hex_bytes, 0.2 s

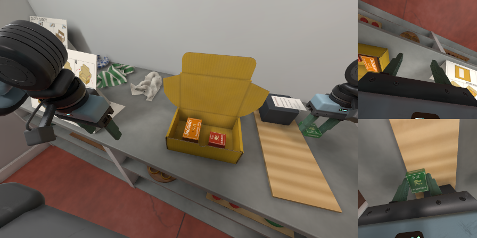R 450 349 303, -1 100 1, -97 -1 24, 43. L -199 277 231, 4 98 17, -96 0 26, 70. Base. Camera 1220, 0 71 71, 100 0 0

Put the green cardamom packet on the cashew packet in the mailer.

8038026C4800800800B2E8008008008008008005C4800800800
